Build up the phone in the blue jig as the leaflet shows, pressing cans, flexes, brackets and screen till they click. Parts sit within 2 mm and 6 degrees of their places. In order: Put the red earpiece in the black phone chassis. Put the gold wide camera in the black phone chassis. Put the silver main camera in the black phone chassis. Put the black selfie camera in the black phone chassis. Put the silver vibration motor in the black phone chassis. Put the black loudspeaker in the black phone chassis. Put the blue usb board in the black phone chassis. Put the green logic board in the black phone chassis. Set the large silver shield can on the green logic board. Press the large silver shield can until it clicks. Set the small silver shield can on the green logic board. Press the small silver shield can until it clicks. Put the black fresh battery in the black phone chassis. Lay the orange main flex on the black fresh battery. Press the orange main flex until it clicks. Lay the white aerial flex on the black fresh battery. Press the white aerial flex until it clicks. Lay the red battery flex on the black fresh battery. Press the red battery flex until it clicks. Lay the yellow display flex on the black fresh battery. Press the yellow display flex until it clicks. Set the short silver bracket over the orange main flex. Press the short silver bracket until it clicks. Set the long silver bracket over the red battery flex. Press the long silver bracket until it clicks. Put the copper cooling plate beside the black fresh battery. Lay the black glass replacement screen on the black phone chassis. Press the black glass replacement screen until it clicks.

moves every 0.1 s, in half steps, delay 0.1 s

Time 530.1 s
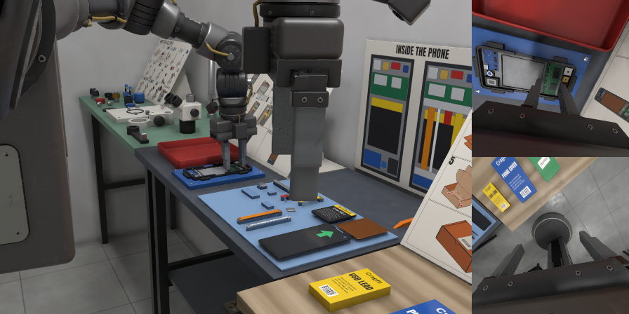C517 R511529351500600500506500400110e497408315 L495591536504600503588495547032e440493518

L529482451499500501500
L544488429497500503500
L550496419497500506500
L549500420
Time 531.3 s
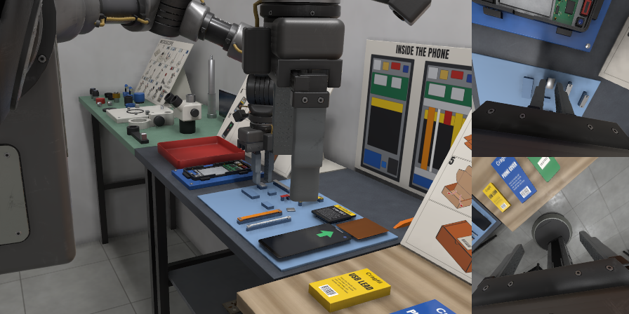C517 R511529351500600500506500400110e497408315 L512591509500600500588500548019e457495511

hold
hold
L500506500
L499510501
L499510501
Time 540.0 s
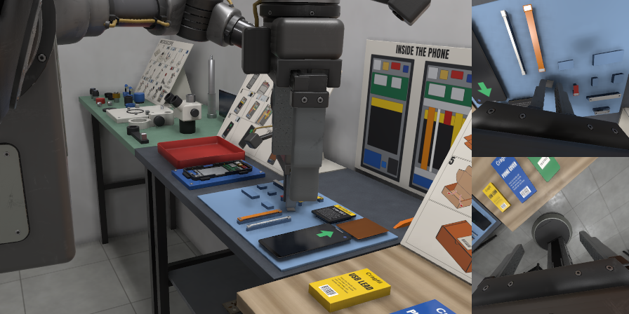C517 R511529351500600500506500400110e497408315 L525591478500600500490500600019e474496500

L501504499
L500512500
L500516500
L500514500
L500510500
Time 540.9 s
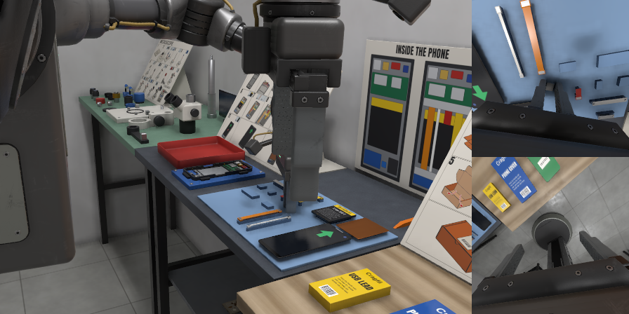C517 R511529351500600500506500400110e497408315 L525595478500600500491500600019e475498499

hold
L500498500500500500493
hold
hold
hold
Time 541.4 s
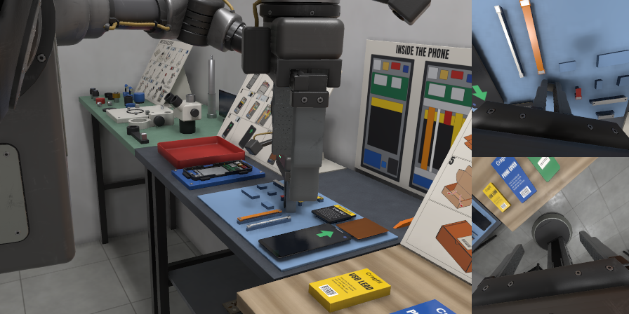C517 R511529351500600500506500400110e497408315 L525595478500600500491500600014e475498499

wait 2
L499490499
L499480501500502500500
L492470514500508500500
L486468530500518500500
L478472548500528500500
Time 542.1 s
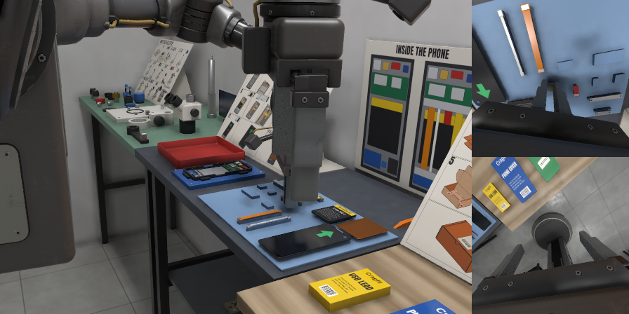C517 R511530351500600500506500400110e497408315 L524591480500600500494500600014e472495502

L471482558500534500500
L469488564501538499500
L467492565501538499500
L469494564501538499500e460482523
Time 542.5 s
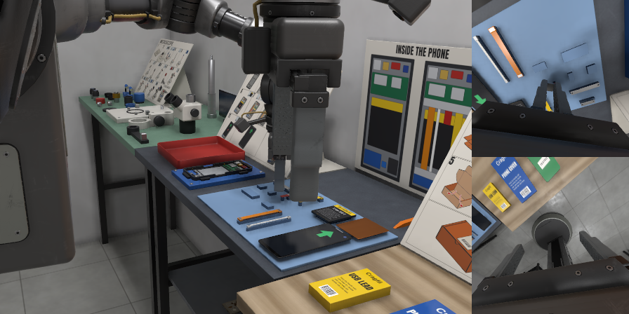C517 R511529351500600500506500400110e497408315 L518587492501600500519499598014e464492507

L469494564501538499500
L469496564503538500500
L469496564503536500500
L469498564503538500500
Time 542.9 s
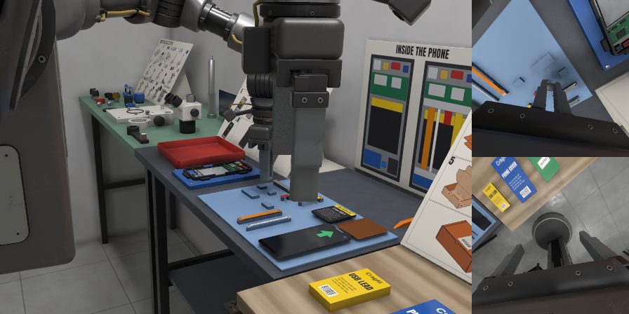C517 R511529351500600500506500400110e497408314 L512586505502600501544498590014e456489512

L469500564501538499500
L469500564501538499500
L469502564503538500500
L469502564503538500500
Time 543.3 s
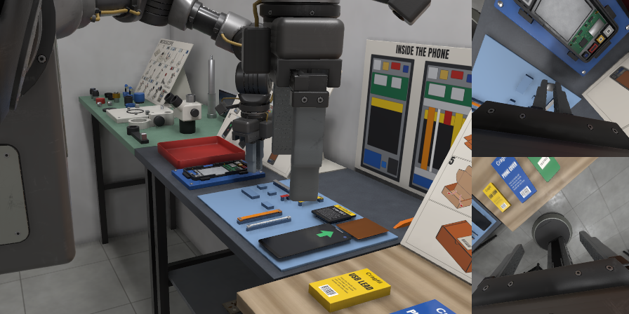C517 R511529351500600500506500400110e497408314 L506586518503600501566497575014e448489515

L470504562503538500500e471508511
L471506561503536500500
L473508556503534500500
L477508549501528499500e479512508
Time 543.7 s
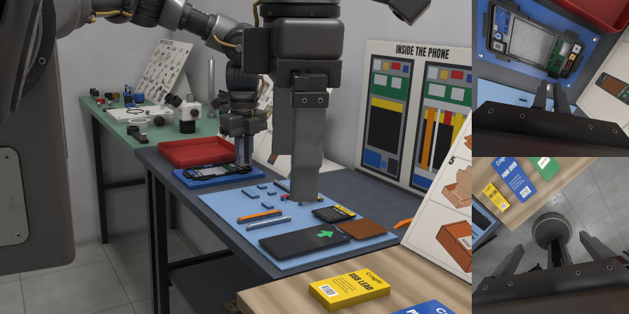C517 R511529351500600500506500400110e497408314 L500587530504600502583496556014e443490517

L482510538501522499500e483516506
L487512523503514500500e487514505
Re499502499 L495514512503508500500e497510500
L497508503
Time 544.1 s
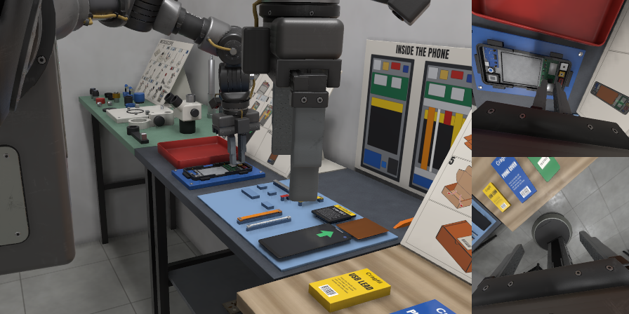C517 R511530351500600500506500400110e496409314 L496590537505600503590495543014e441493517

hold
hold
hold
hold
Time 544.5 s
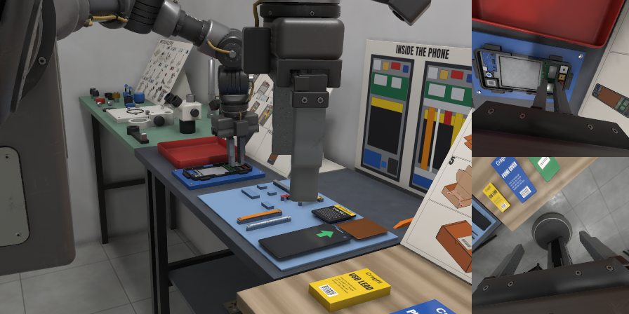C517 R511530351500600500506500400110e497408314 L496590537505600503590495543014e441493517

L501504499
L501510499
L501512499
L500508500
hold
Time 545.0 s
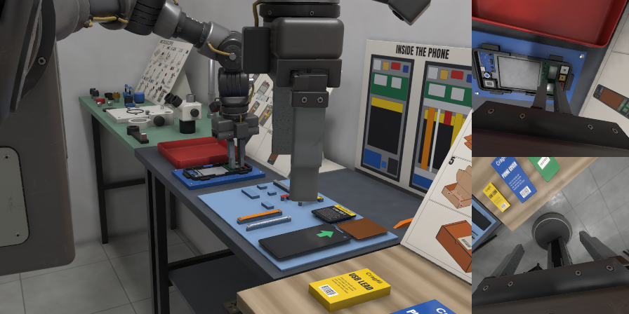C517 R511529351500600500506500400110e497408314 L496592537505600503590495543014e442494517

L500500500500502500503
hold
hold
hold
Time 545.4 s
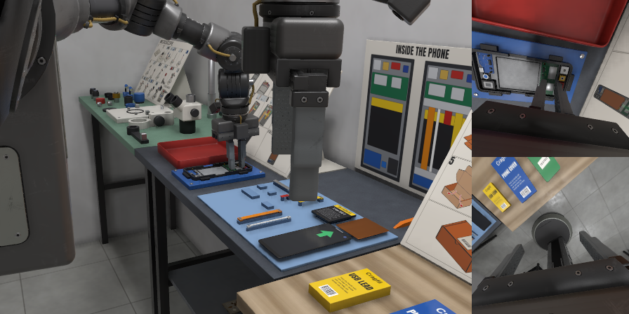C517 R511529351500600500506500400110e497408314 L496592537505600503591495542017e442494517

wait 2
L499492499
L499486499499498501500
L501488499497496503500
L503494497496492504483
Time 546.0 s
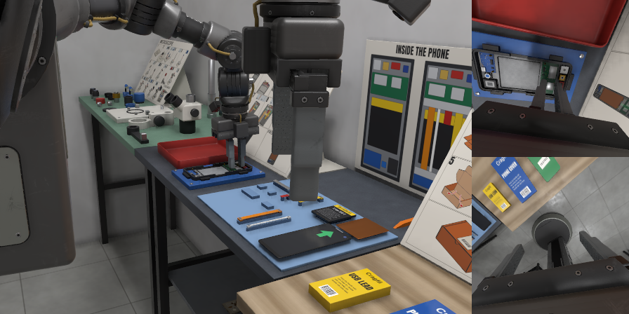C517 R511529351500600500506500400110e497408314 L496591537504600502590495543017e442493517

L501498496497492506500
L500500497497492506500
L500500497
L499502499499498501500
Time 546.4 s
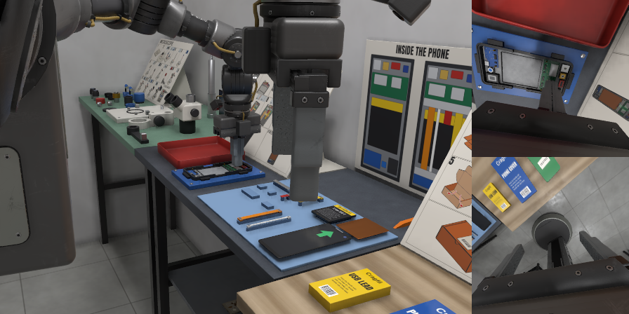C517 R511530351500600500506500400110e497408314 L497590537500600501588499548000e445493516

L499506499
L500512500
L500516500
L500518500
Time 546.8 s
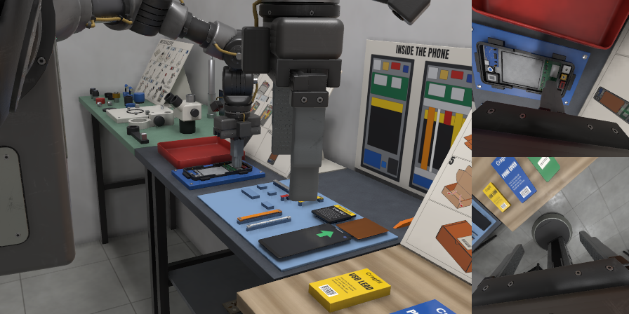C517 R511529351500600500506500400110e497408314 L496592536500600500588500548000e445495516

L500520500
L500526500
L500528500
L499526501
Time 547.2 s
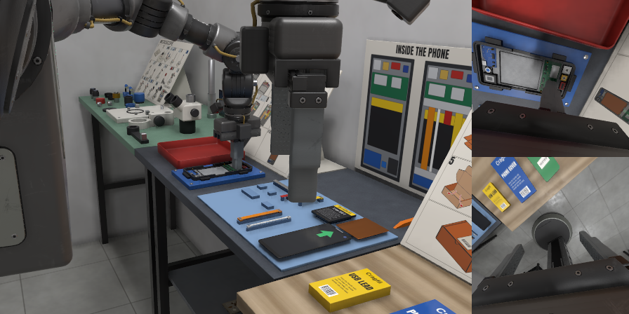C517 R510529350500600500506500400110e497408314 L496592536501600501588499548000e446495516

hold
hold
L499512501
L501498499499502501500
L511484485499510501500
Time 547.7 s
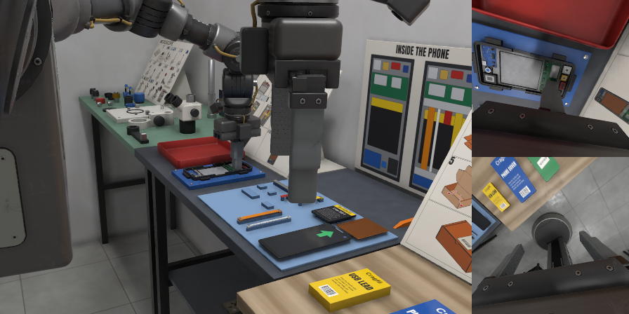C517 R511530351500600500506500400110e497408314 L497592536500600500588500547000e446495516

L521472471500520500540
L533472452500530500540
L540482444500536500540
L544492443500540500540e535486486
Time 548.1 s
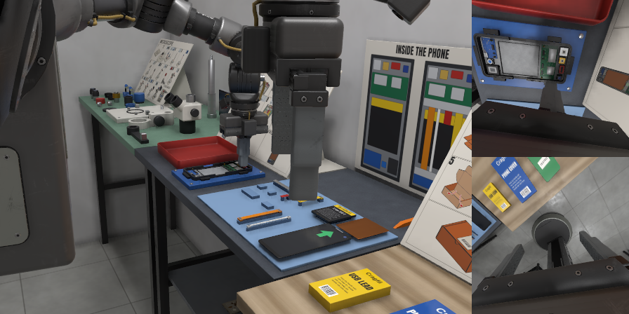C517 R510529351500600500506500400110e497408314 L503588528500600500595500530012e449492515

L544496443500540500540e537486483
L544496440500540500537e539486481
L544494440500540500500e540488480
L543496442500540500500
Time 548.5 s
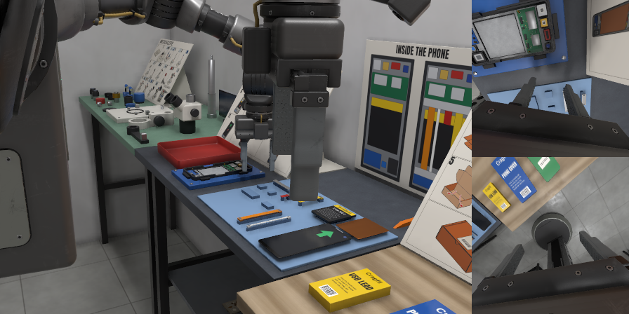C517 R511529351500600500506500400110e496408314 L511587517500600500600500503063e457489511

L546498441500540500500
L546500441500538500500
L546500441500538500500
L544500440500540500500
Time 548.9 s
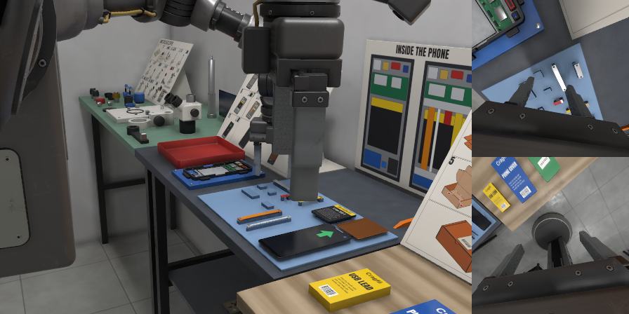C517 R511529351500600500506500400110e497408314 L521587505500600501597500475063e466488505

L543500442500540500500
L544500440497540500500
L543502442499540501500
L544502443500540500500e545490460
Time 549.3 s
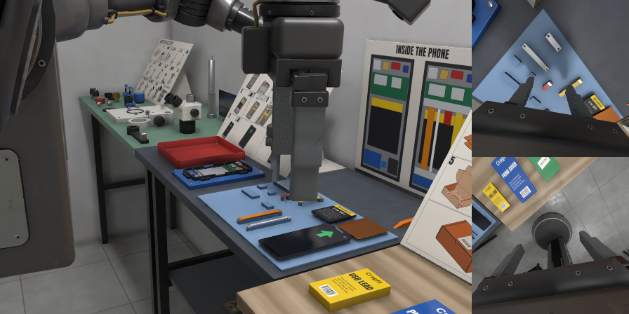C517 R511529351500600500506500400110e497408314 L529587493500600500586500449063e476488498

L544502443501540499500e545492457
Re503498503 L546502441499540499500e542508460
L543504442500538500500e539518463
Re504498504 L540508444500536500500e541514456
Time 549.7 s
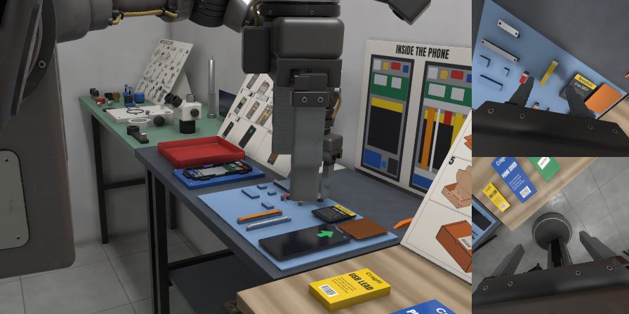C517 R511529351500600500506500400110e497408314 L538587481500600500568500427063e485489490

L539510449500534500500
L533510455500530500500
L528506463500524500500
L516512477500516500500
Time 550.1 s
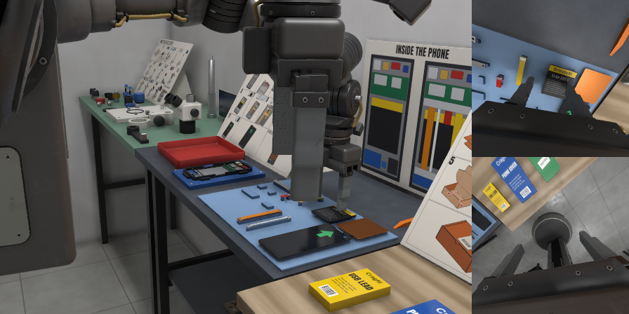C517 R511529351500600500506500400110e497408314 L545589472500600500551500414063e492490481

L509514490500508500500
L503512497500504500500
hold
hold
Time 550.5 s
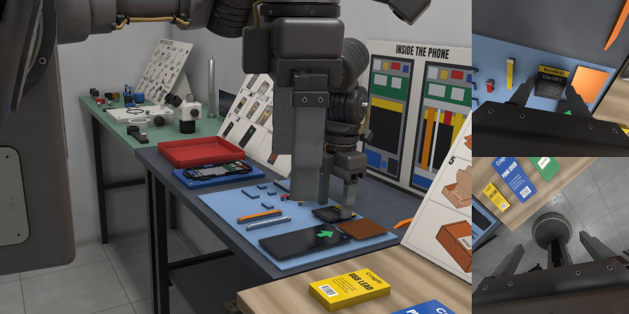C517 R511529351500600500506500400110e497408314 L547592470499600500548500412063e493492479

hold
L500504500
L500508500
L499510499
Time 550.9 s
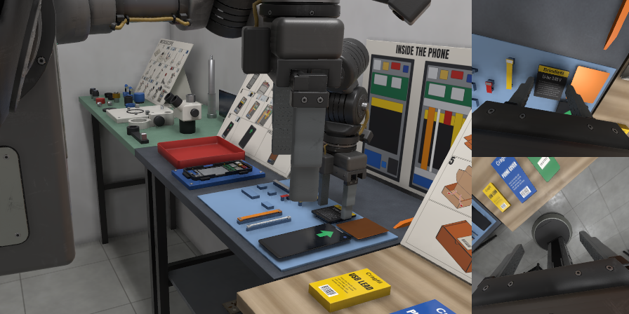C517 R511529351500600500506500400110e497408314 L546592470500600500548500412063e493492479

hold
hold
L500500500
L500500500500500500493
hold
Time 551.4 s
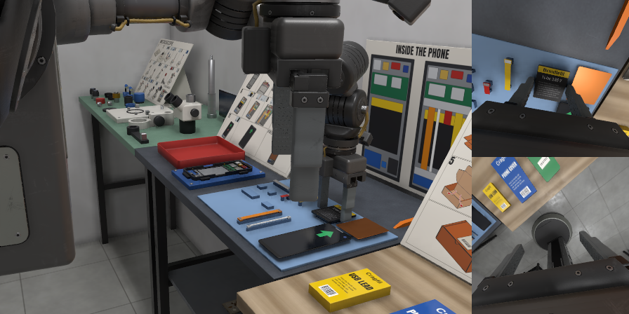C517 R511529351500600500506500400110e497408314 L546593470500600500548500412063e493493479

hold
L500500500
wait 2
L499492501
L495482506
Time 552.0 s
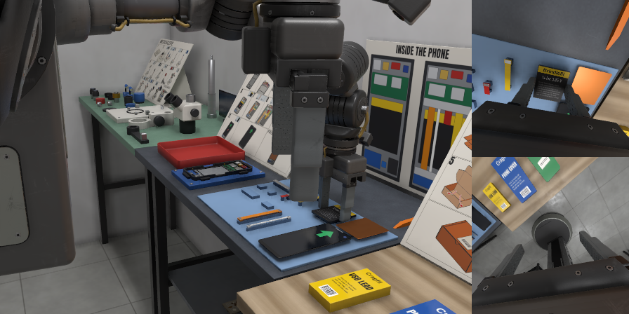C517 R511530351500600500506500400110e497408314 L546593470499600500548500412058e493493479

L478476521
L459476539
L439480558
L428484570
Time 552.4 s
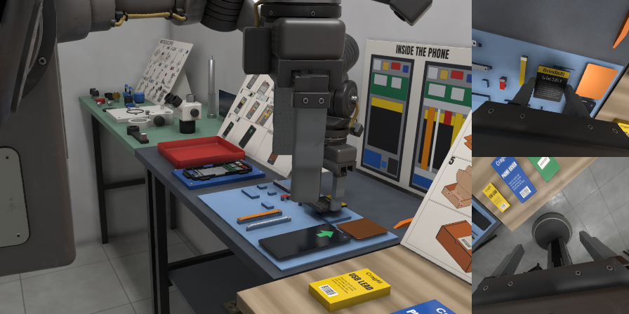C517 R511530351500600500506500400110e497408314 L539588477500600500548500412058e486488488

L421490574e425494575
L421492574499500501500
L422494573
L421496577
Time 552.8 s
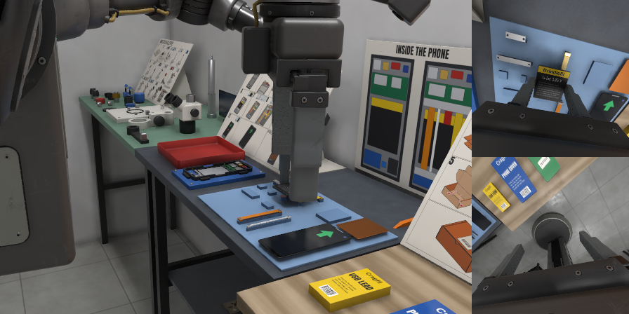C517 R511529351500600500506500400110e497408314 L523586492500600500548500412058e471487502

L421498574
L422498573499500501500
L421498574e420514543
L420500576e418514539
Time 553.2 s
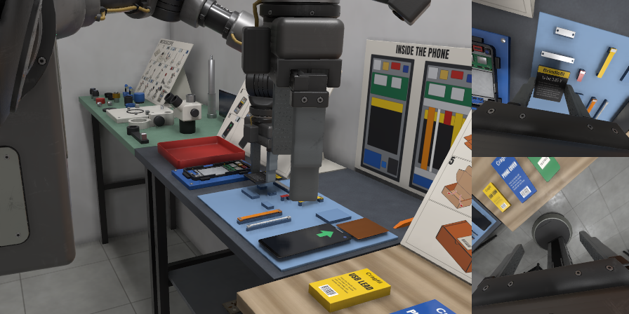C517 R511529351500600500506500400110e497408314 L507586507499600499547500412058e454487512

L421504574
L423504576
L428504570
L432506565500500503500e441518517
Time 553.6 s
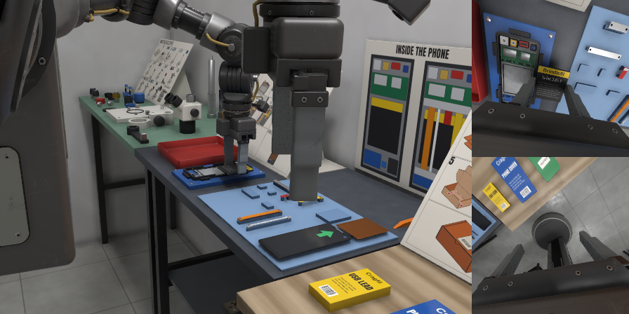C517 R511529351500600500506500400110e497408314 L492587522499600499547499412058e439489518

L444510552
L457512542
L473512527
L486512512
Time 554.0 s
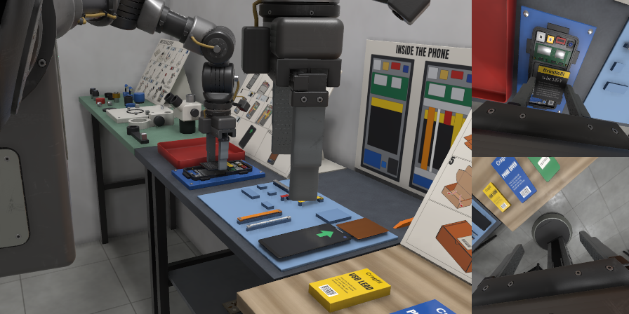C517 R511529351500600500506500400110e497408314 L483589531498600499547500412058e431492520

L494508503
L499504501
hold
hold
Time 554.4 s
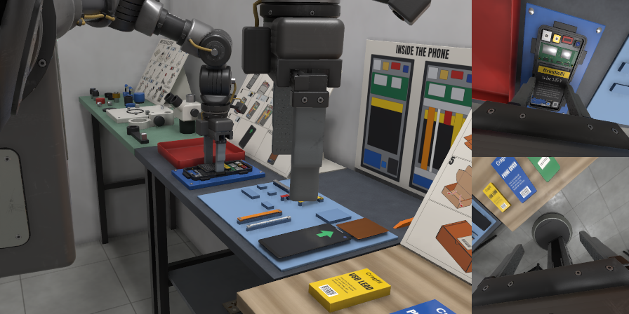C517 R511529351500600500506500400110e497408314 L482590532498600499547500412058e431492520

hold
L500504500
L501510499
L500512500
L500508500
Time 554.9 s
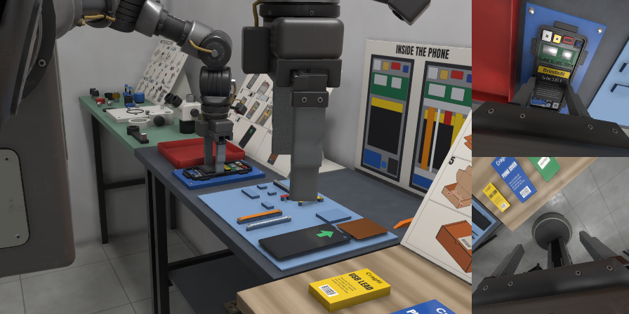C517 R511529351500600500506500400110e497408314 L482592532498600499548500412058e432493520

hold
L501500499500500500503
hold
hold
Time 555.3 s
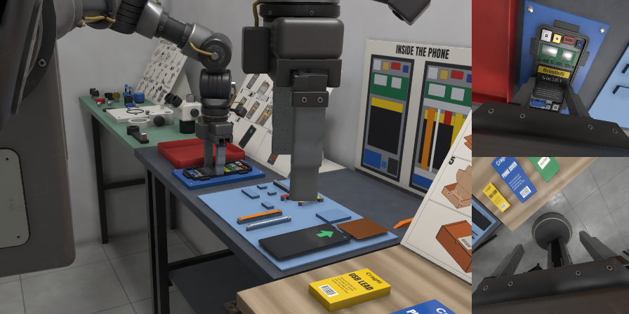C517 R511529351500600500506500400110e497408314 L482593532498600499548500412058e432493520

hold
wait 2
L500488497
L504478490500500500460
L514474464500500500460
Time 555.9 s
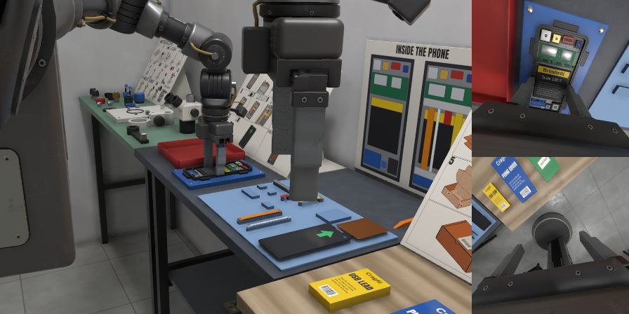C517 R511529351500600500506500400110e497408314 L482591532498600499548500412061e431492520

L526480437500500500460
L536484414500500500468
L541490405e536490493
L542494398500500500500e549490488
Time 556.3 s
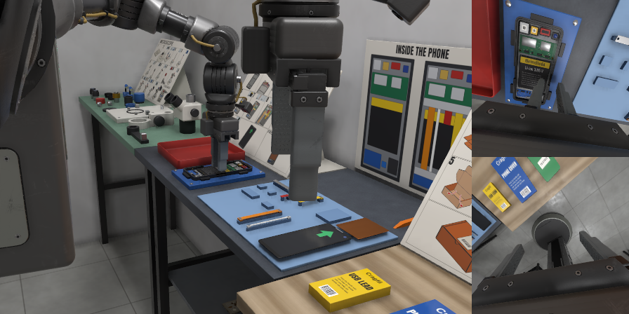C517 R511529351500600500506500400110e497408314 L488587518498600499548500412014e436491519

L544496396500500497500
L542498398
L542500398
L544502399500500500500
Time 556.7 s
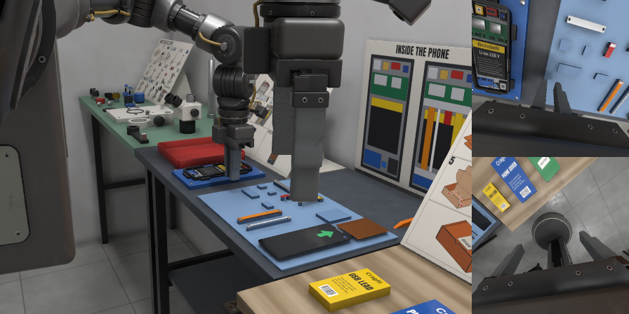C517 R511530351500600500506500400110e497408315 L496587498499600500548500412015e447490515

L542504398e576500467
L540506401501500499500
L537508412
L531510425
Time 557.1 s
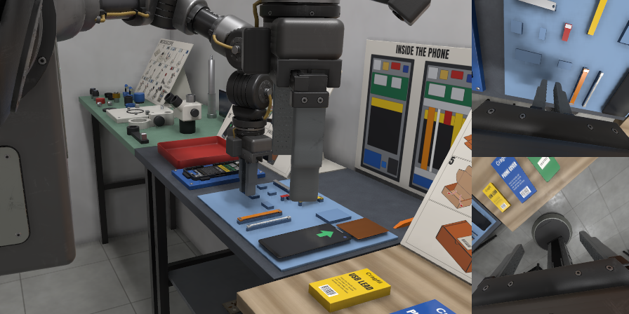C517 R511530351500600500506500400110e497408314 L505588478500600501548501412015e463491508

L524514441499500499500
L515516465
L508516483
hold
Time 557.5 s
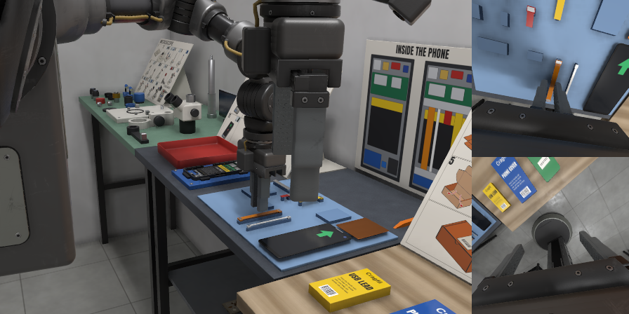C517 R511530351500600500506500400110e497408314 L509591467500600500548500412015e470494504

hold
hold
hold
L500504500
L500508500
